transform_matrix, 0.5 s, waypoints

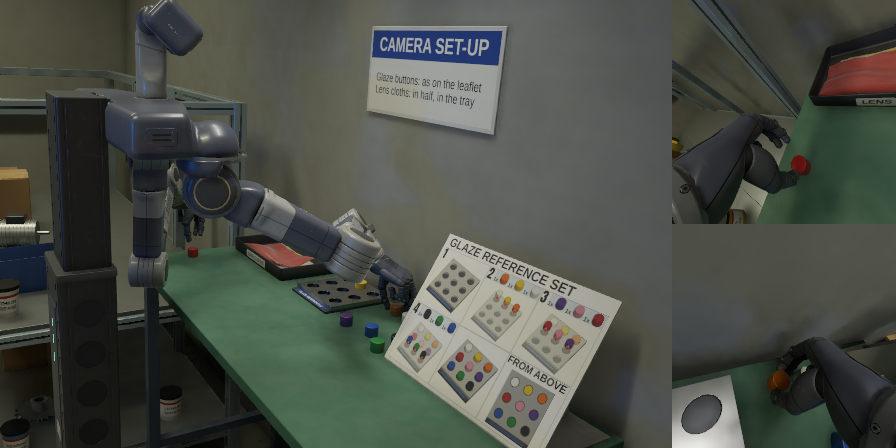R 602 -130 25, 9 0 -100, 71 -70 6, 27, tips 15 25 124, 24 67 126, 6 67 125, -10 40 66, -21 39 60. L 287 491 69, 9 0 -100, -70 -71 -6, 43, tips 15 -18 125, 24 -76 126, 6 -76 126, -10 -40 66, -22 -39 60. Base. Camera -327 -1313 627, 51 82 -26, 86 -51 6
right matrix: 0.697 0.711 0.089 0.602 0.714 -0.700 -0.001 -0.130 0.062 0.064 -0.996 0.025; gripper: 0.027; thumb: 0.015 0.025 0.124; index: 0.024 0.067 0.126; middle: 0.006 0.067 0.125; ring: -0.010 0.040 0.066; little: -0.021 0.039 0.060
left matrix: 0.708 -0.701 0.085 0.287 -0.703 -0.711 0.000 0.491 0.060 -0.060 -0.996 0.069; gripper: 0.043; thumb: 0.015 -0.018 0.125; index: 0.024 -0.076 0.126; middle: 0.006 -0.076 0.126; ring: -0.010 -0.040 0.066; little: -0.022 -0.039 0.060
base: 0.000 0.000 0.000

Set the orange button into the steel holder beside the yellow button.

right matrix: 0.697 0.711 0.089 0.603 0.714 -0.700 -0.001 -0.130 0.062 0.064 -0.996 0.025; gripper: 0.011; thumb: 0.015 0.032 0.123; index: 0.024 0.063 0.125; middle: 0.006 0.064 0.124; ring: -0.010 0.040 0.060; little: -0.021 0.040 0.055
left middle: 0.006 -0.076 0.125; little: -0.021 -0.039 0.060
